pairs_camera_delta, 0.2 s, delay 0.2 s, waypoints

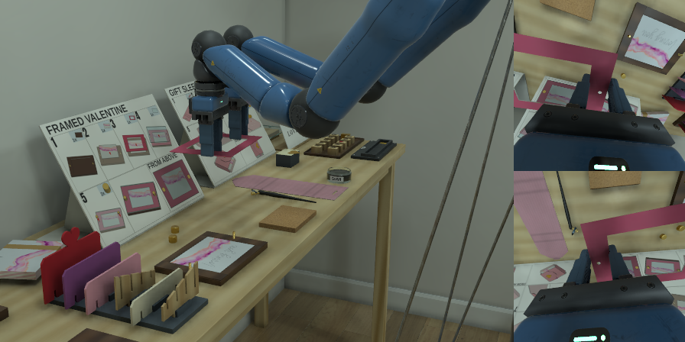R -45 -95 1684, 0 96 28, -34 26 -90, 35. L -102 -51 1526, 0 96 29, -34 27 -90, 35. Base. Camera 1371, 0 -96 -28

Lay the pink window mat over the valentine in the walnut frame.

R: position x=+10 y=+58 z=-56 rotation rx=+0.0 ry=+1.9 rz=+0.5 grip=-4 | L: position x=+10 y=+58 z=-56 rotation rx=-0.5 ry=+1.9 rz=+0.5 grip=-4 | base forward=+0 left=+0 turn_left=+0.1
